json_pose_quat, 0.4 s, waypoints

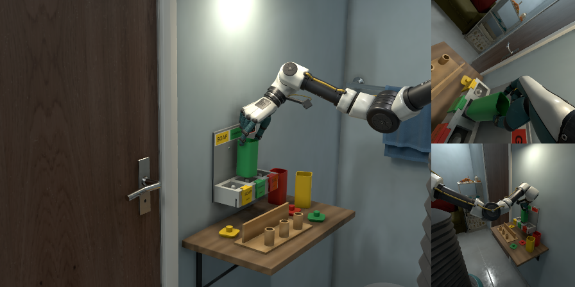R 595 -448 245, 34 -7 -94, 57 81 15, 31, tips 15 15 124, 15 77 126, 6 45 63, -10 42 56, -22 42 51. Base. Camera 523 1442 753, 9 -96 -26, -100 -9 1
{"arm": {"position": [0.595, -0.448, 0.245], "rotation": [0.173, 0.309, 0.935, 0.022], "gripper": 0.031, "thumb": [0.015, 0.015, 0.124], "index": [0.015, 0.077, 0.126], "middle": [0.006, 0.045, 0.063], "ring": [-0.010, 0.042, 0.056], "little": [-0.022, 0.042, 0.051]}, "base": [0.000, 0.000, 0.000]}

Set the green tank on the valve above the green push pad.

{"arm": {"position": [0.598, -0.448, 0.239], "rotation": [0.173, 0.271, 0.946, 0.030], "gripper": 0.016, "thumb": [0.015, 0.031, 0.122], "index": [0.016, 0.062, 0.123], "middle": [0.006, 0.044, 0.063], "little": [-0.022, 0.042, 0.050]}}
